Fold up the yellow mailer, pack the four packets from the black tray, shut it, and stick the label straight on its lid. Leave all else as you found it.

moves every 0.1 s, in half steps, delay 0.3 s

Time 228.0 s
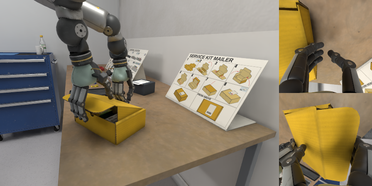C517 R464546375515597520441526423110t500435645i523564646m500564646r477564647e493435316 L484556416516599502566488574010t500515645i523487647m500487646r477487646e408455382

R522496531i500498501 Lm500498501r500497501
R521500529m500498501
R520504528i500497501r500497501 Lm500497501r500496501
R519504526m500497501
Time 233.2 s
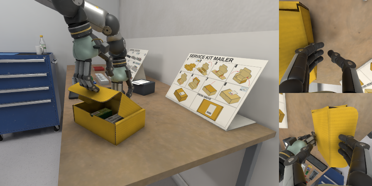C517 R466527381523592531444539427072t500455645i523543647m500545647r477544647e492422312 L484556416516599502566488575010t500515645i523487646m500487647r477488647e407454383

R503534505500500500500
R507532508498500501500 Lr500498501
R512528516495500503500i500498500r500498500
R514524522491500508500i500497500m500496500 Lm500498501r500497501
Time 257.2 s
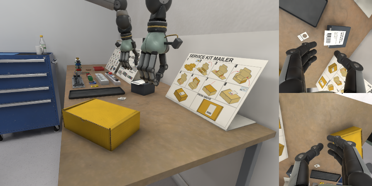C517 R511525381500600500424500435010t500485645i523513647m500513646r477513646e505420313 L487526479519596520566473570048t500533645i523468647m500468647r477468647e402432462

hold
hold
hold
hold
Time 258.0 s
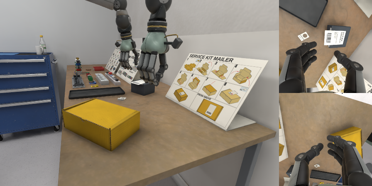C517 R511525381500600500424500435010t500485645i523513647m500513646r477513646e504420313 L487526479519596520566473570048t500533645i523468647m500468647r477468647e403432462

L511564524
L506550515
L504540507
L505536504502498499500
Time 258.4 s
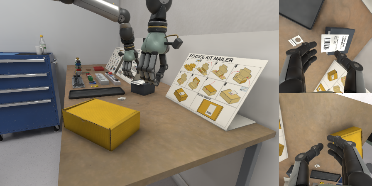C517 R511525381500600500424500435010t500485645i523513647m500513646r477513646e504420313 L491542486518596519566473570048t500533645i523468647m500468647r477468647e409443459

L509524509
L512508514
L512494514
L510486510
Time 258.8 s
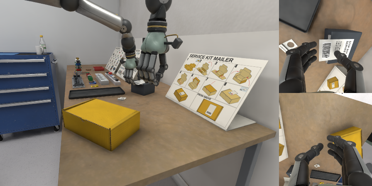C517 R511525381500600500424500435010t500485645i523513647m500513646r477513646e504420313 L492552488518596520566473570048t500533645i523468647m500468647r477468647e413451456

L505480509
L503478505
L499484503
hold
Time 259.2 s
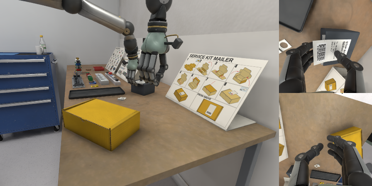C517 R511525381500600500424500435010t500485645i523513647m500513646r477513646e504420313 L496552491518596520565473571048t500533645i523468647m500468647r477468647e416453453

hold
hold
L495496496501500497500t500496500i500504500m500504500r500504500
L493494492504500495500t500492500i500508500m500507500r500507500
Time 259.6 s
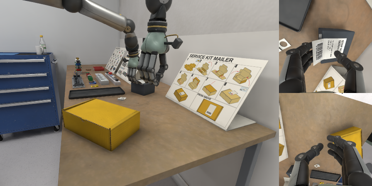C517 R511525381500600500424500435010t500485645i523513647m500513646r477513646e504420313 L496550492518596520565473570048t500533645i523468647m500468647r477468647e417452453

L492494493t500489500i500511500m500510500r500510500
L492496493504500495500t500488500i500512500m500512500r500511500
L492496493504500495500t500488500i500512500m500512500r500512500
L493494492504500495500t500495499i500503499m500502499r500502499
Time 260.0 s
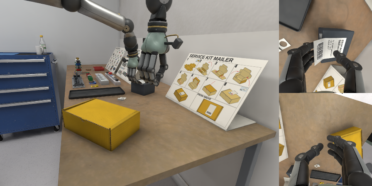C517 R511525381500600500424500435010t500485645i523513647m500513646r477513646e504420313 L496549492520595522565470570039t500529645i523473647m500472647r477472647e415451454

L493492492t500486495i500508498m500507498r500508498
L493494492503500498500t500497500i500503500m500503500r500503500
L492494493504500495500t500498501m500504501r500504501
L493496492504500495500t500498500i500501500m500501500r500501500
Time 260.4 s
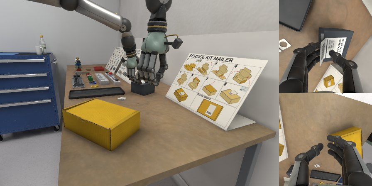C517 R511525381500600500424500435010t500485645i523513647m500513646r477513646e504420313 L495548491523594525564466569018t500518645i523483647m500482646r477482646e411449458

L495496496t500485494i500509497m500508497r500508497
Lt500501500i500501500m500501500r500501500
hold
hold
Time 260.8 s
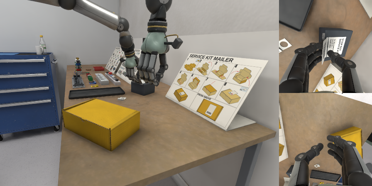C517 R511525381500600500424500435010t500485645i523513647m500513646r477513646e504420313 L494548489526593527563463568009t500513644i523487646m500486646r477486646e408448460

Lt500495500i500500501m500511496r500500501
Lm500516493r500501500
Lt500493499i500501500m500514493
Lt500495499m500511493
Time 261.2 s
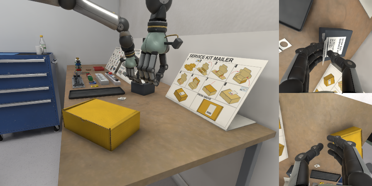C517 R511525381500600500424500435010t500485645i523513647m500513646r477513646e504420313 L494548490525593527563463568008t500514644i523488646m500487646r477487646e408448460

Lt500492498m500515492
Lt500489497m500515492
Lt500486495
Lt500484493m500515491
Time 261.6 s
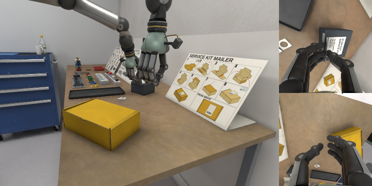C517 R511525381500600500424500435010t500485645i523513647m500513646r477513646e504420313 L494548490525593527563463568000t500510644i523489647m500496643r477488647e408448460

Lt500483491
Lt500483490
hold
hold
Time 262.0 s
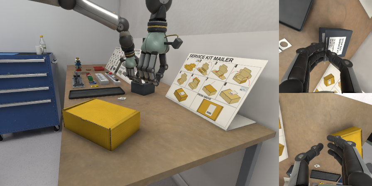C517 R511525381500600500424500435010t500485645i523513647m500513646r477513646e504420313 L494548490526593527563463568000t500507645i523489647m500495644r477488647e408448460

L498490501
L502480503
L504476507
L506476506
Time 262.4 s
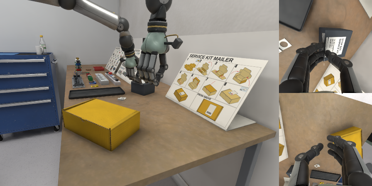C517 R511525381500600500424500435010t500485645i523513647m500513646r477513646e504420313 L494548490525593527563463568000t500506644i523489647m500494644r477488647e408448460

L507474508
L508474509
L508474509
L508474507
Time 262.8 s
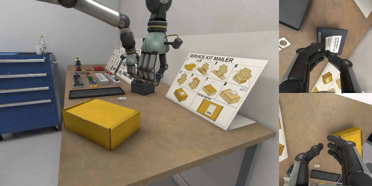C517 R511525381500600500424500435010t500485645i523513647m500513646r477513646e504420313 L495543491525593527563463568000t500506643i523489647m500493643r477488647e409446459

L509472509
L511470512
L512468514
L512468514
